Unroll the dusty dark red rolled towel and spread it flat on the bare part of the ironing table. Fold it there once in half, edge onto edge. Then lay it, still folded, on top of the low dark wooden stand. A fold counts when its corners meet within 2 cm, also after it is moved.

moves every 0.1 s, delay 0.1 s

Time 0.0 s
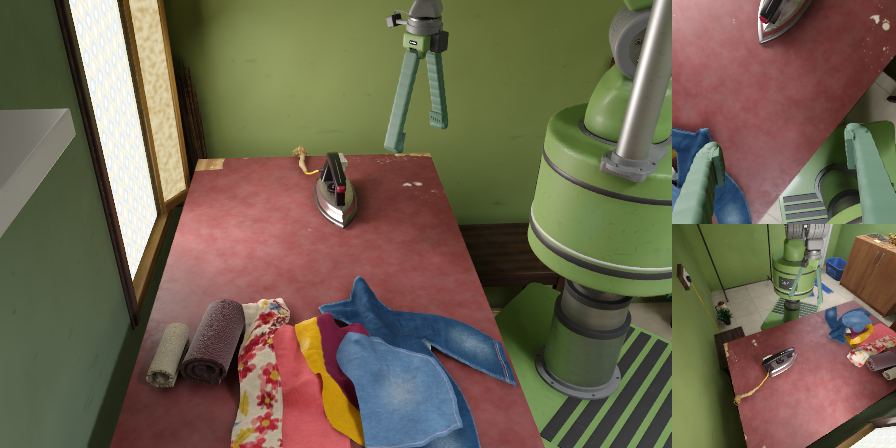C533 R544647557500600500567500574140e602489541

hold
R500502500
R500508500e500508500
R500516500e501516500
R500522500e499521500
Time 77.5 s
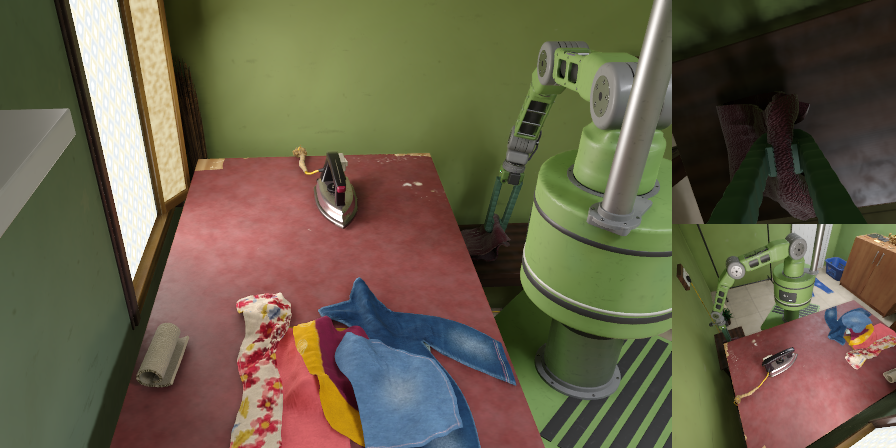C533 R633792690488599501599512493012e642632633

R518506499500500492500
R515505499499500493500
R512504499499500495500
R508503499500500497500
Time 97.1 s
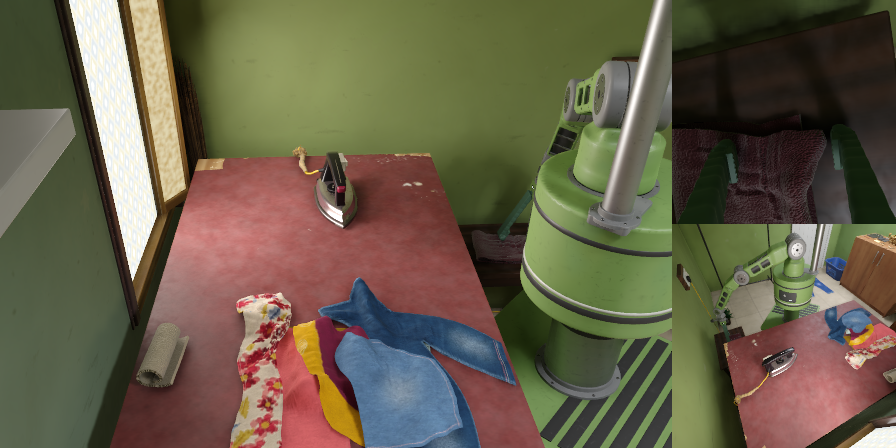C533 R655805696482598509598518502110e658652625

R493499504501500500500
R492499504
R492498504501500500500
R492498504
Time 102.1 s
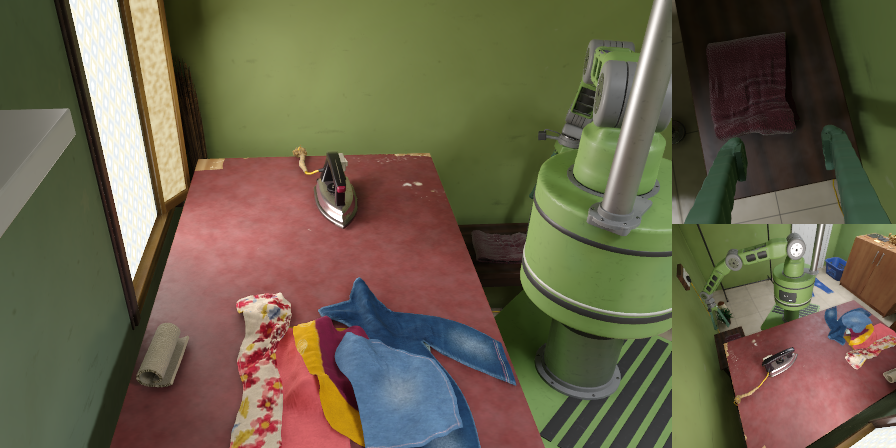C533 R668772700477597498488499599090e667630630

R499498508507472499500
R499499505505481499500
R500498504503488499500
hold
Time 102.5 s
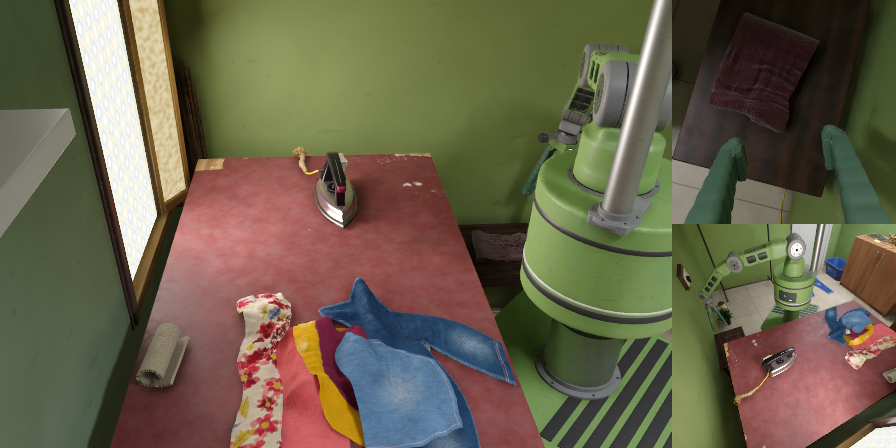C533 R667771703479598499454491588090e666632630

R500500501501499500500
hold
hold
R499501499499504500520
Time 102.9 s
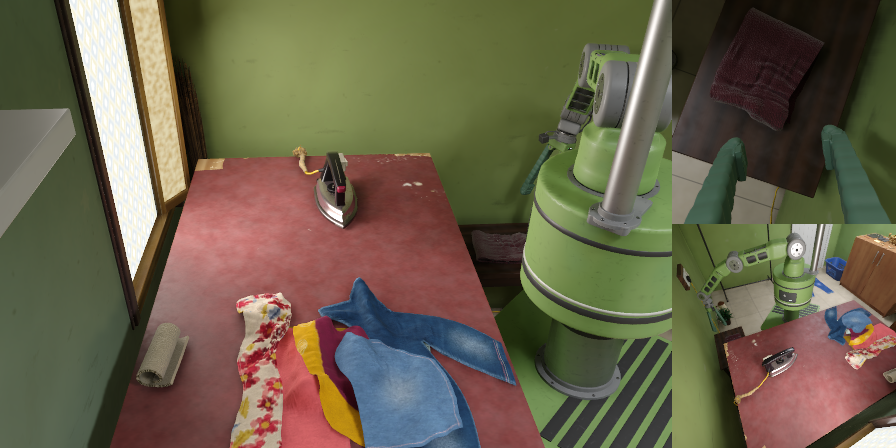C533 R667771703479598499450490586090e665631630

R498503498498509500500
R496506498497518501500
R495509497496527501500
R494511496495534502500
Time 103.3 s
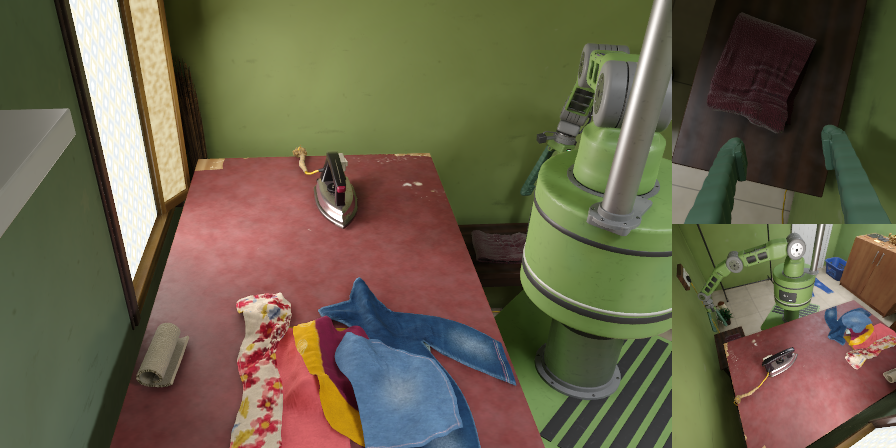C533 R666773703478598500468493595093e665631630

R493511495494537502500
R494513494494540502500
R493513495494541502500
R493513495493540502500
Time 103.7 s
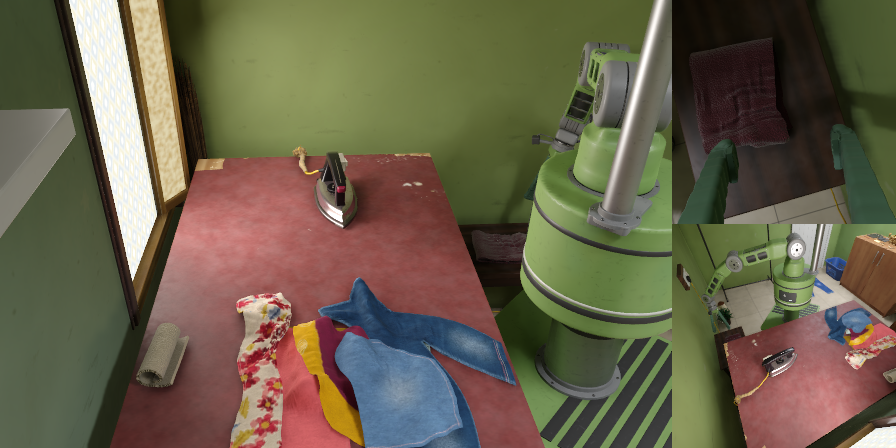C533 R663778700477597505526502597110e665630630

R493512495493539501500
R493512495494538501500
R493512495494538502500
R493513495494538502500
